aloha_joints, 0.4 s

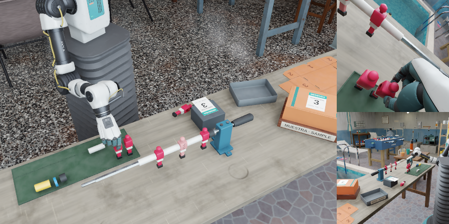R joints 13 13 102 0 -84 23, 490 -331 98, -6 3 -100, 92 -38 -7, 11, tips 15 30 124, 16 67 125, 6 45 63, -10 42 56, -22 42 51. Torso joints 387. Base. Camera 1233 -856 1060, -49 56 -67, 77 64 -2
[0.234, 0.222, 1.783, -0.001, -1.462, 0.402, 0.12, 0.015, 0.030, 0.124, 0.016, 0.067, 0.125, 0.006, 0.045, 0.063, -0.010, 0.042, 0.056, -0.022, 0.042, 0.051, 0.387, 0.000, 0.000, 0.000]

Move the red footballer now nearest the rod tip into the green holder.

[0.232, 0.223, 1.778, 0.000, -1.455, 0.403, 0.00, 0.015, 0.036, 0.122, 0.016, 0.059, 0.123, 0.007, 0.045, 0.062, -0.010, 0.043, 0.056, -0.022, 0.042, 0.051, 0.387, 0.000, 0.000, 0.000]
